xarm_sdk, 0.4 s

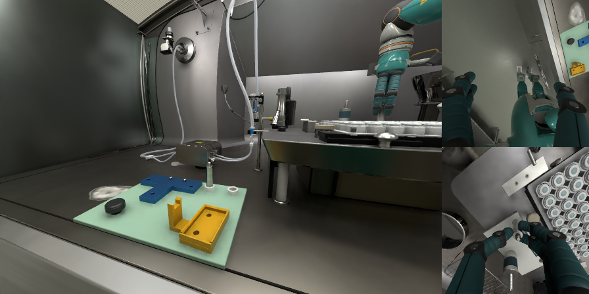R 154 -705 1109, -1 5 -100, 3 100 5, 6, tips 0 -12 145, 12 13 146, -12 10 146. L 397 189 1248, 0 0 -100, 0 -100 0, 126, tips 0 75 145, 12 -74 147, -12 -74 147. Base. Head -45 12. Camera 174 -66 1091, 69 -69 -21, -71 -71 0
right.set_servo_cartesian([154.5, -704.8, 1108.9, 177.0, -0.5, 178.1])
right.set_gripper_position(43)
right.move_thumb(0.0, -12.1, 145.0)
right.move_index(11.5, 12.6, 146.5)
right.move_middle(-11.5, 10.3, 146.1)
left.set_servo_cartesian([397.5, 189.1, 1248.2, -180.0, -0.2, -0.1])
left.set_gripper_position(850)
left.move_thumb(0.0, 75.1, 145.4)
left.move_index(11.5, -74.1, 146.5)
left.move_middle(-11.5, -74.1, 146.5)
base.move(0.0, 0.0, 0.0)
head.move(-45.0, 11.9)

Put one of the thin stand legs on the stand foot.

right.set_servo_cartesian([154.4, -702.1, 1140.6, 177.0, -0.4, 178.6])
right.set_gripper_position(150)
right.move_thumb(0.0, -21.8, 145.2)
right.move_index(11.5, 21.4, 146.6)
right.move_middle(-11.5, 19.9, 146.1)
left.set_servo_cartesian([397.4, 189.2, 1248.5, -180.0, -0.2, -0.1])
base.move(-0.1, 0.1, 0.0)
